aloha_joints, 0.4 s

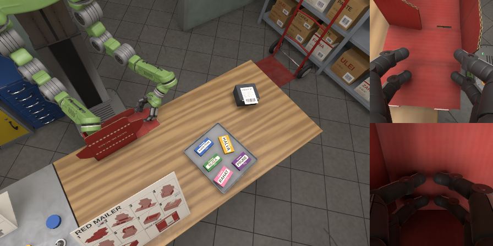R joints -16 38 40 27 47 -131 -29, 639 -39 863, 1 -1 -100, -5 100 -1, 8, tips 19 -14 142, 18 10 142, -18 11 142, -18 -11 142. L joints 22 14 64 21 100 -139 48, 583 213 888, 7 -72 -70, -100 -9 0, 60, tips 18 38 147, 18 -38 146, -18 -38 146, -18 38 147. Torso joints 623. Base. Camera 1222 31 2009, -37 28 -88, 53 84 4
[0.382, 0.252, 1.117, 0.370, 1.739, -2.420, 0.842, 0.48, 0.018, 0.038, 0.147, 0.018, -0.038, 0.146, -0.018, -0.038, 0.146, -0.018, 0.038, 0.147, -0.280, 0.656, 0.691, 0.475, 0.826, -2.292, -0.510, 0.06, 0.019, -0.014, 0.142, 0.018, 0.010, 0.142, -0.018, 0.011, 0.142, -0.018, -0.011, 0.142, 0.623, 0.000, 0.000, 0.000]

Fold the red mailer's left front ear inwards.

[0.374, 0.013, 1.324, 0.427, 1.767, -2.455, 0.895, 0.48, 0.018, 0.038, 0.147, 0.018, -0.038, 0.147, -0.018, -0.038, 0.146, -0.018, 0.038, 0.147, -0.273, 0.649, 0.666, 0.485, 0.817, -2.260, -0.531, 0.41, 0.018, -0.036, 0.149, 0.018, 0.033, 0.148, -0.018, 0.034, 0.148, -0.018, -0.033, 0.148, 0.622, 0.000, 0.000, 0.001]
